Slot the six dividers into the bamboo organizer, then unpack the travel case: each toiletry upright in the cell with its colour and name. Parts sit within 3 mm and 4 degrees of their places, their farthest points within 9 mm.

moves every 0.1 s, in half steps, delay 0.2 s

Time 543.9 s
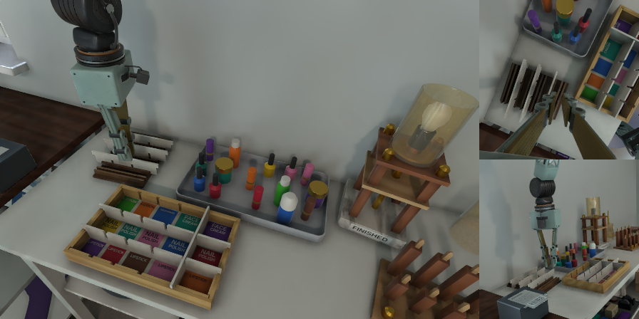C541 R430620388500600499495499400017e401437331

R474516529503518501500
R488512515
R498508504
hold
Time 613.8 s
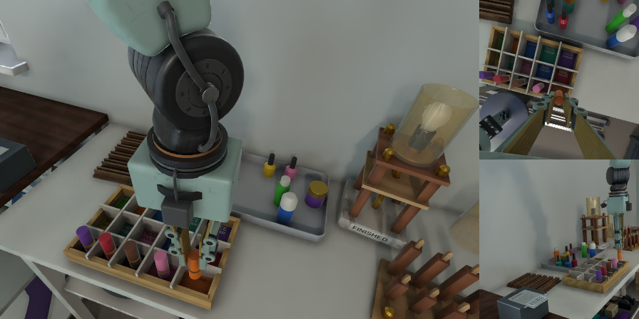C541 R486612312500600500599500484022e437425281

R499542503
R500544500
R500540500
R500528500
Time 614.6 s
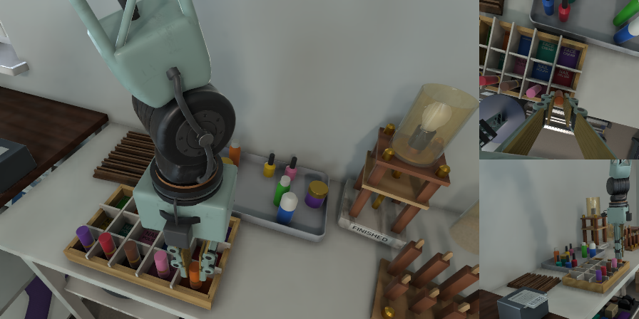C541 R486624312501600500599499484022e444432286

hold
R500500500
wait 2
R500476500
R502450503
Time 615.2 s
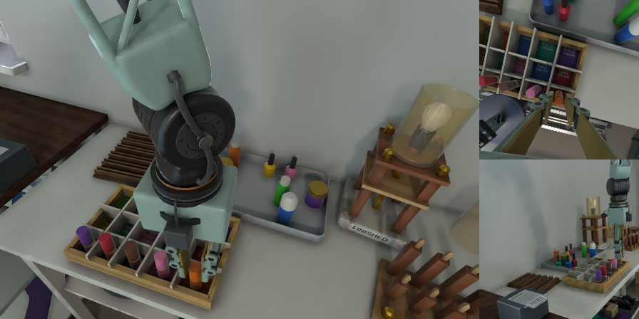C541 R486625312501600500599499484031e444433286

R510430520500498500500
R523432542501498502500
R536456570503498501500
R547486591504496500496
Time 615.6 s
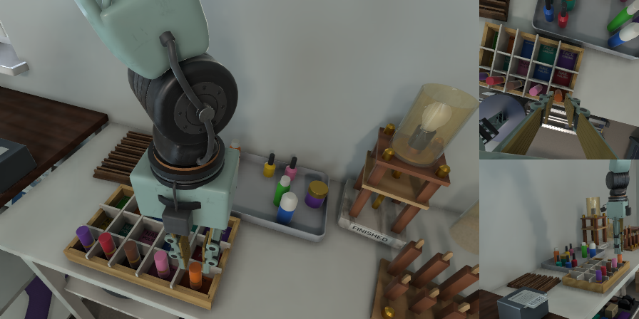C541 R488613315502600501599499484031e437426283

R551504601506494501500
R553502599
R553502599506496498500
R552504602508496497500
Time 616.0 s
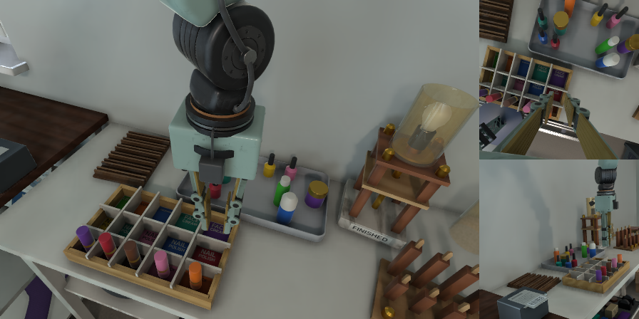C541 R498609334500600503599500487027e440432292

R553502599509496496500
R553502599509496496500
R551504601509496499500
R552504602509494499500
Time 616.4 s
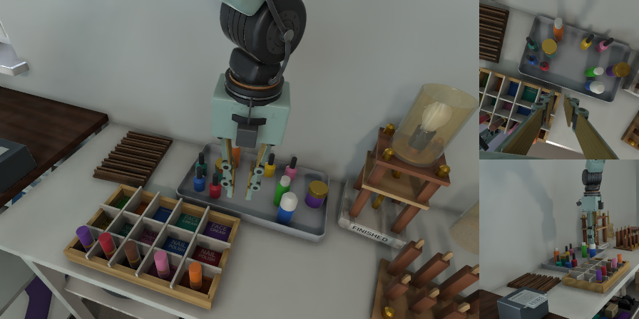C541 R509609355500600506600500490027e444442301

R554506601508494497500
R551506601509496496500
R551508601509496496500
R550510596509496496500
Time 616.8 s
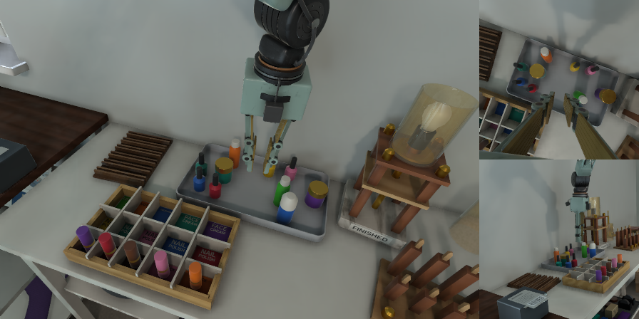C541 R521610377499600509600501494027e450455311

R541518578508498497500
R528520554508498497500
R516516528
R504510509
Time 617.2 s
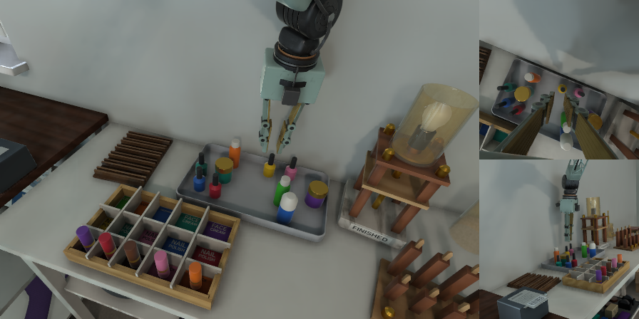C541 R530612396499599511600501497027e455469319

R501506502
R500502500
hold
hold
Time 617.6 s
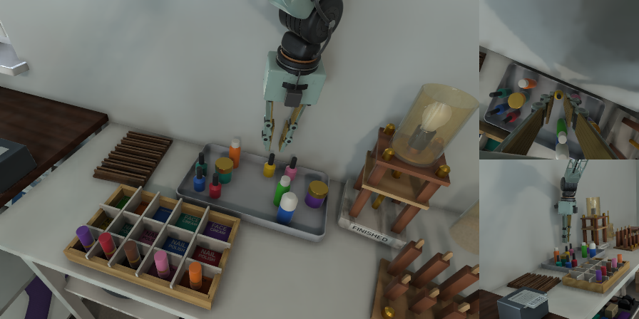C541 R532614398500599514600500497027e455469320

R500522500
R502542499
R502550499
R500544500
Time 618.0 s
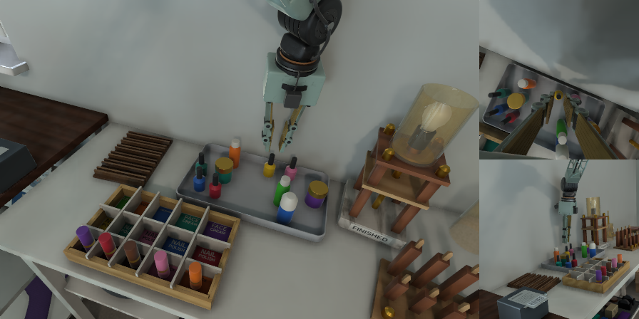C541 R531617398500599514600500497027e456471320

R500530500
R500518500
R500506500
hold
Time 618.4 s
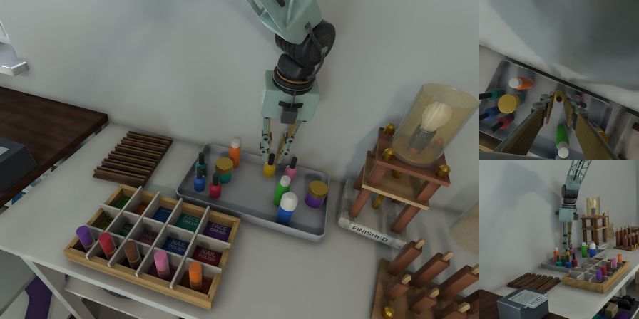C541 R532625398500599514600500497027e458475322

hold
R500500500500500500481
R500500500
hold
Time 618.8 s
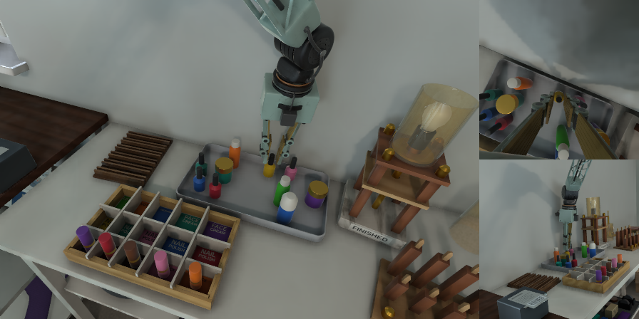C541 R532626398501599514600500497027e458475322

hold
hold
hold
hold
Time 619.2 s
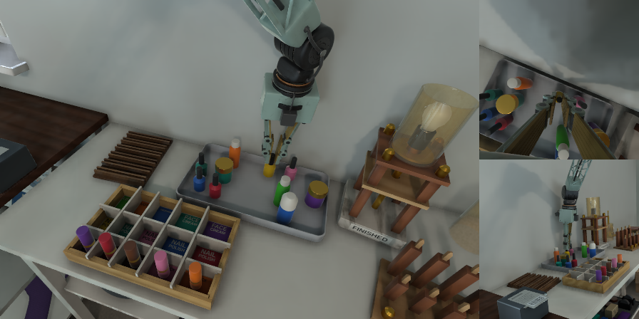C541 R532626398501599514600500497014e458475322

hold
R497478499
R492452495
R474426486
R455420474500498500500
R436430463498494501500
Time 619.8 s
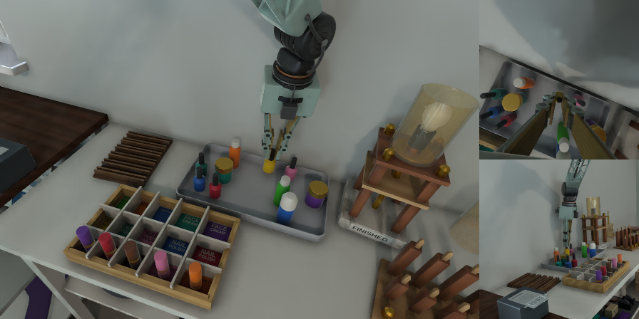C541 R529617396501599515600499497014e454467319

R421446456498492504500
R414464451498492504500
R410472449498494504500
R410482449496494505500
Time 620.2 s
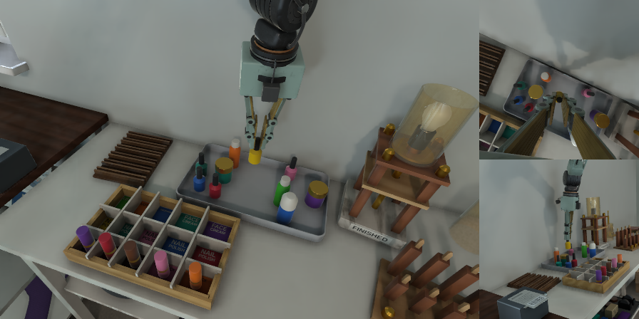C541 R513604387502599516600498502014e442448312

R407490448496492505500
R406494447496492505500
R404496448496492505500
R407500448496492505500
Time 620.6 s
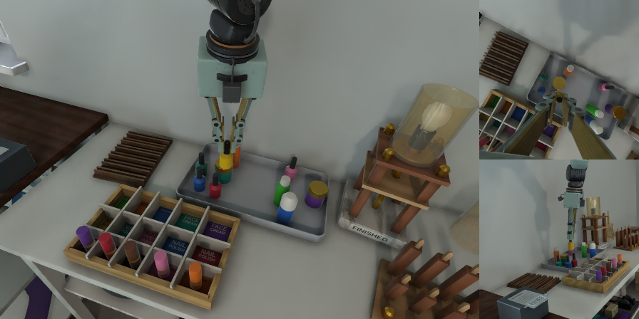C541 R493601376501599516600498506014e431434305

R406504447496492505500
R406506447498492504500
R404506448498492504500
R407506448498492504500
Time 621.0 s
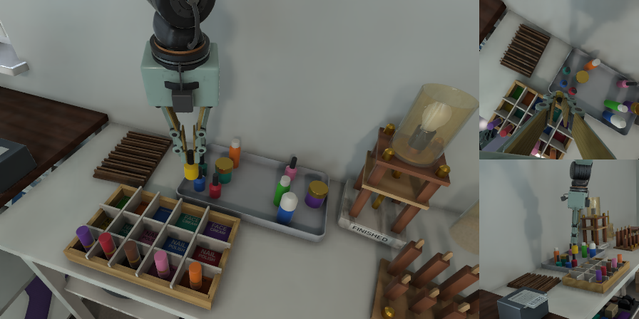C541 R472602365500599516599498512014e421425300

R407508448496492505500
R406510447496492505500
R407512448498492504500
R407516448498492504500
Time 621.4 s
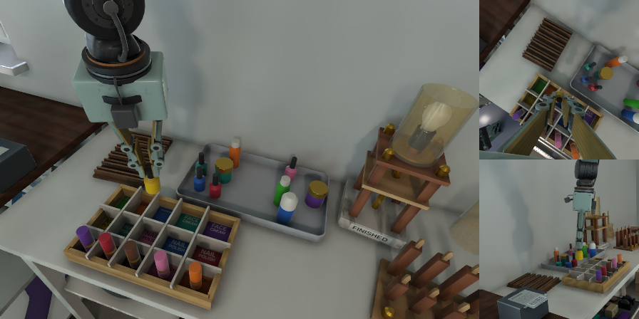C541 R452603353499599515598498517014e412418296

R412522452498494504500
R433526463498496504500
R459530477498496504500
R481524489
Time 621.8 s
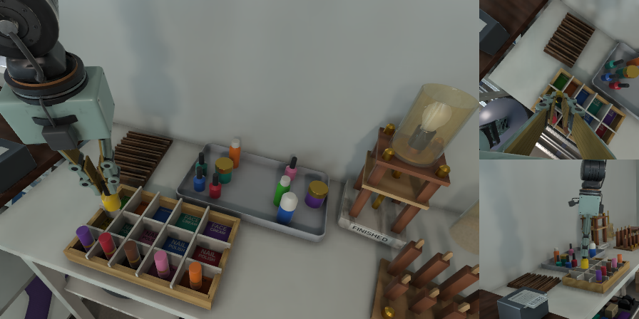C541 R434608343499599515598498521014e406415296

R496514498
hold
hold
hold
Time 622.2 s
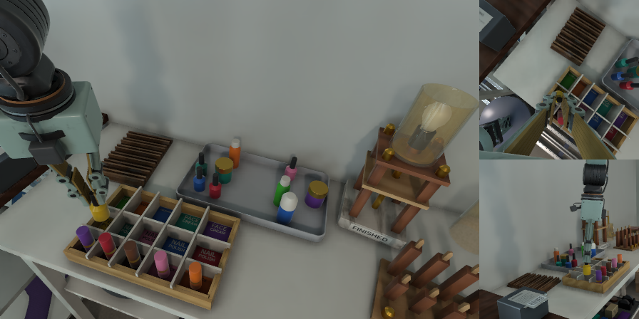C541 R431611342497599514597500523014e408417298

R498514501501500497500
R498528501500500496500
R499540503
R500544500
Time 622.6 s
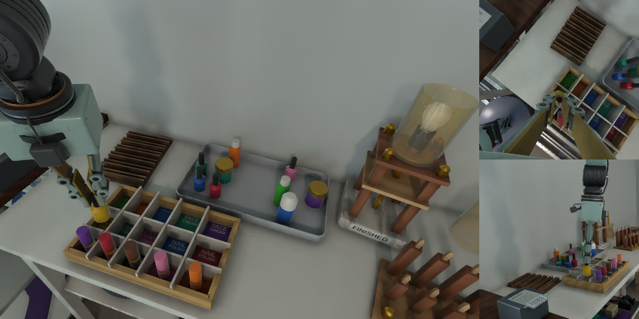C541 R431614342498599514597498523014e409419301

R500538500502500499500
R501528497
R502514499
R500510500500500500510
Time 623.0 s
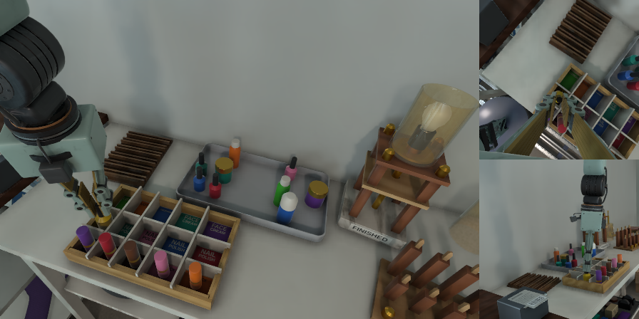C541 R431622342499599514597498523014e413424307

R500504500500500500508
hold
hold
hold
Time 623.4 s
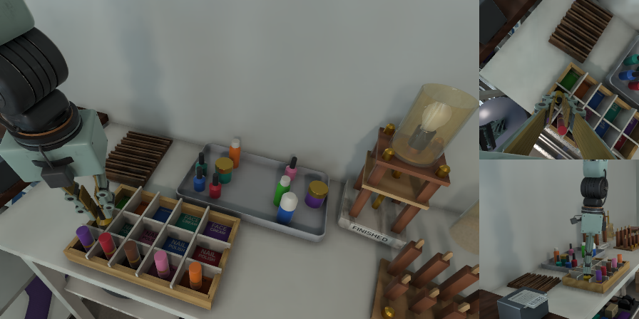C541 R431624342499599515597498523023e414425308

hold
R498484501
R498466501
R500456500
R504454502
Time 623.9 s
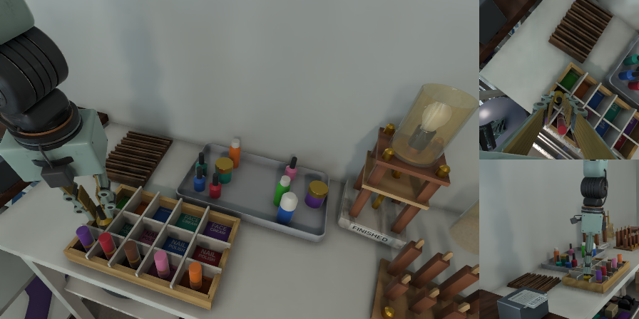C541 R431621342499599515597498523023e412423305

R504450502
R503448505
R522462524497502499500
R548478552496504500504
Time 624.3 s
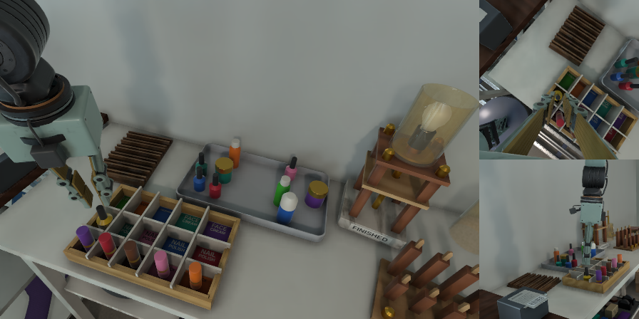C541 R432610343499599515597497523023e405415297

R567494571494506502500
R569502574493506500500
R571506576494506499500
R569510577496506498500
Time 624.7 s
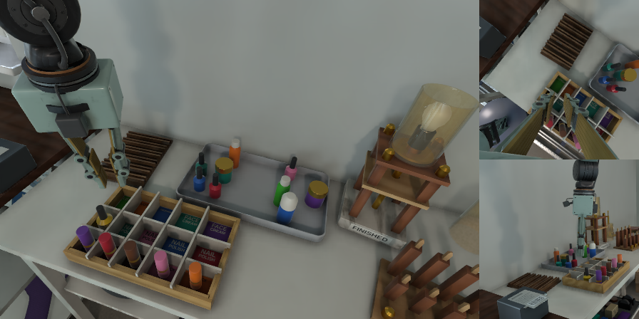C541 R443606354499599511598499520027e409419302

R571510576496504498500
R569508577498504497500
R572510577498506497500
R569510577498506497500
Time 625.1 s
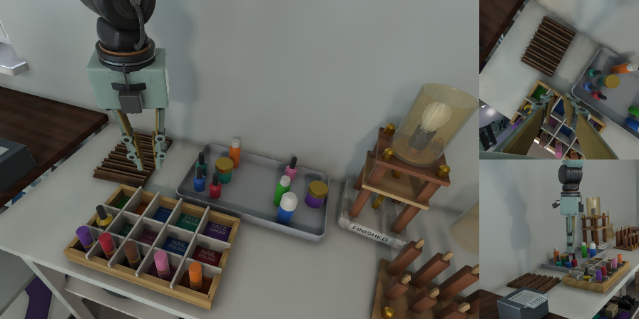C541 R458607370499600505599501516027e416429312

R569514577498506497500
R567516574498504497500
R555520562499504498500
R538524544501504497500
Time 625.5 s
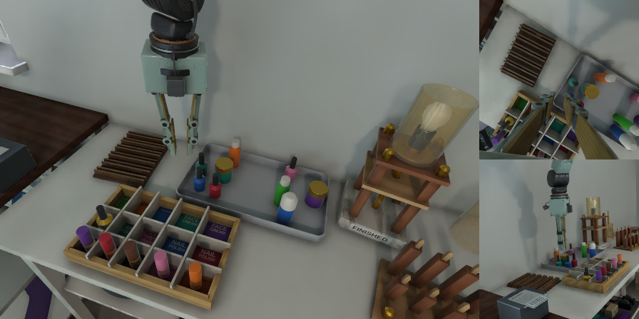C541 R473609386499600501599501512027e424442322

R520520523
R505514511
hold
R497502499
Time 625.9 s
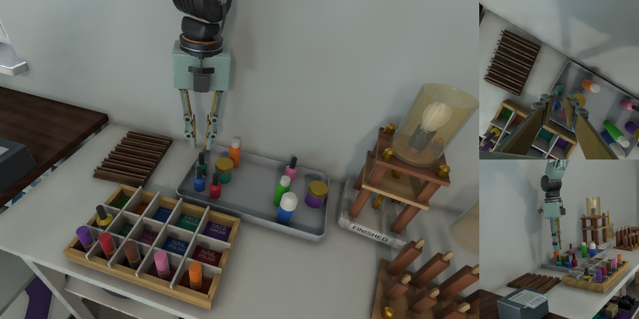C541 R481614394499600499600501510027e428449327

hold
hold
R500520500
R500540500
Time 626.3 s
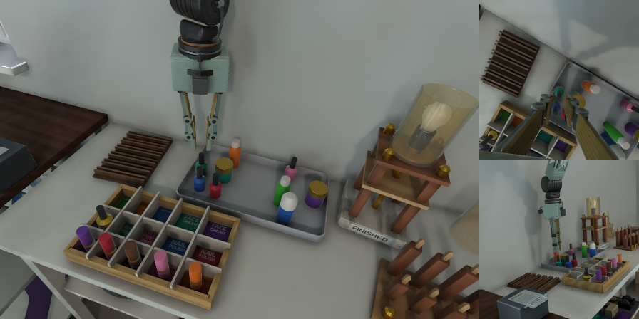C541 R481614394500600500600500510027e427449327

R501550502
R500542500
R500530500
R500520500
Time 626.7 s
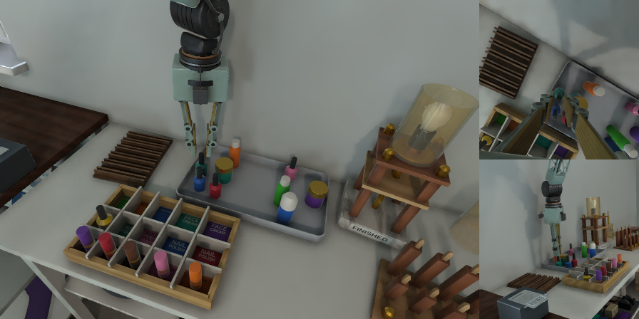C541 R481622395500600500600500510027e430454330

hold
hold
R500498500500500500481
hold
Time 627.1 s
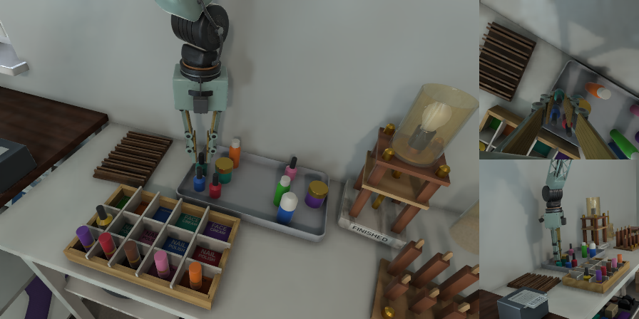C541 R481626395500600500600500510027e431455331

hold
hold
hold
hold
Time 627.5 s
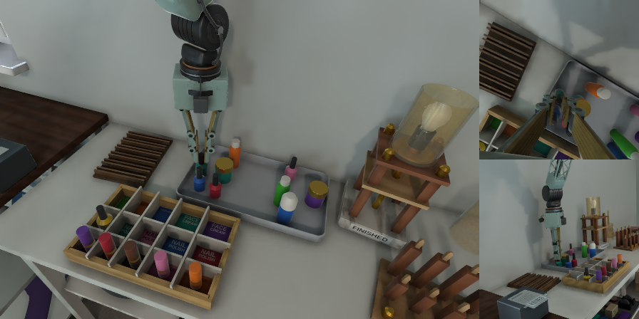C541 R481626395500600500600500510014e431455331

R500480500
R499456498
R497426495
R492412488
R482410471
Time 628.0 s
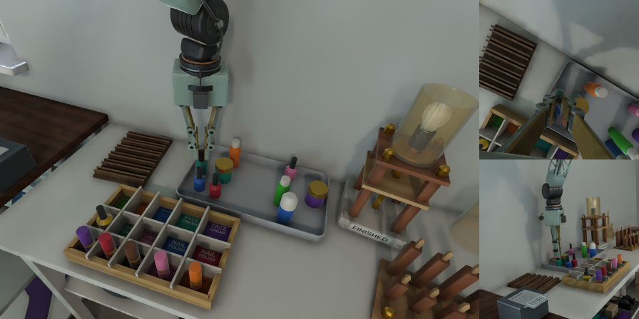C541 R481619394500600501600500510014e428450327

R471424455
R457458437
R447488422
R444508417
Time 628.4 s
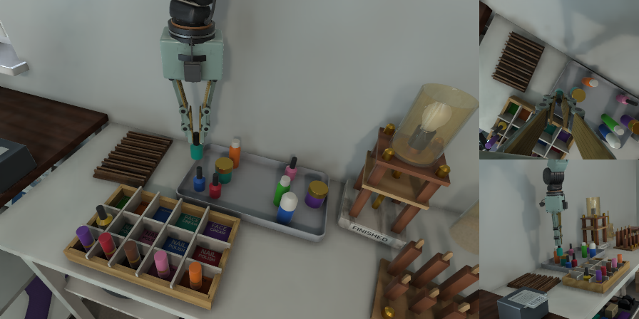C541 R476602387501600501600499510014e420435317

R445510414
R445512414
R444512417
R444512417
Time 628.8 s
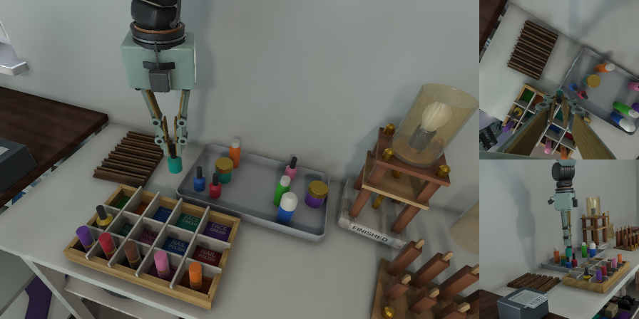C541 R463603369501600502600499510014e415426308

R443514415
R444516417
R447518422
R461520440
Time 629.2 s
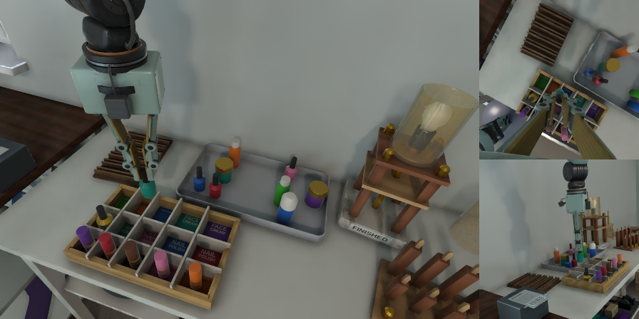C541 R451606351501600502600499510014e411420301

R474522460
R488518482
R497510495
hold
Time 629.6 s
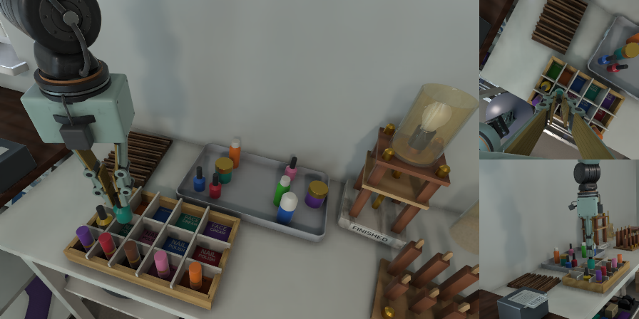C541 R443610339500600501600500510014e411419300

hold
R500500500
hold
R500502500
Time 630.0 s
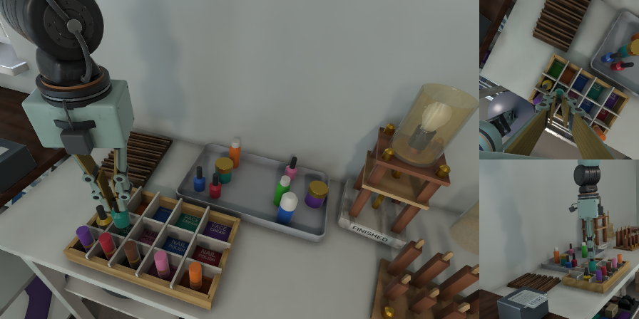C541 R443611339500600500600500510014e411419300

R500514500
R499528503
R499542503501500497500
R500546500
R500540500
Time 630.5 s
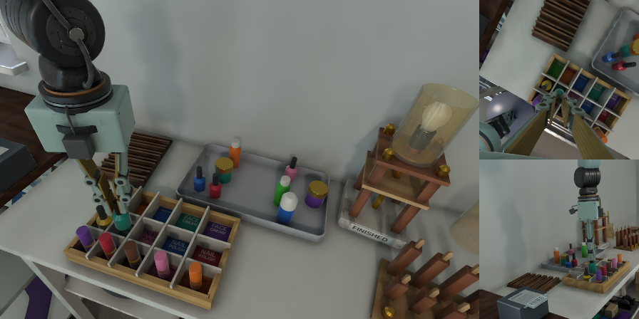C541 R443615339500600500600500510014e414423304

R500526500
R500514500
R500508500500498500510
R500504500500500500508
